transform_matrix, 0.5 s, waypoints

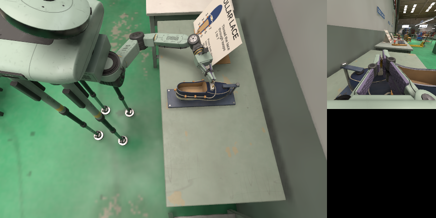R 735 76 180, 45 -89 1, -89 -45 1, 5. Base. Camera 560 -453 1024, -5 35 -93, 99 15 0
matrix: 0.000 -0.891 0.454 0.735 0.012 -0.454 -0.891 0.076 1.000 0.006 0.010 0.180; gripper: 0.005
base: 0.000 0.000 0.000

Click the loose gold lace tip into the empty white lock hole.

matrix: 0.011 -0.892 0.453 0.735 0.002 -0.453 -0.892 0.076 1.000 0.011 -0.003 0.172; gripper: 0.000
base: 0.000 0.000 -0.001
